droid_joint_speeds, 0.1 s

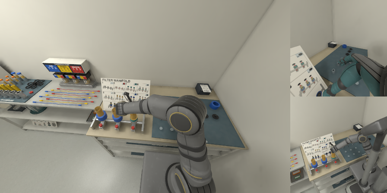R joints -22 26 36 108 109 -81 9, 443 223 1032, 69 8 -72, 12 -99 0, 81, tips 13 -9 104, 18 87 105, 4 88 106. Torso joints 578. Base. Camera 19 165 1551, 68 8 -73, 11 -99 0

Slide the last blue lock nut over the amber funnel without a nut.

[-0.01, 0.03, 0.00, -0.03, -0.01, -0.02, 0.00, 0.00, 0.000, 0.000, 0.000, 0.000, 0.000, 0.000, 0.000, 0.000, 0.000, 0.000, 0.005, -0.095, 0.00]
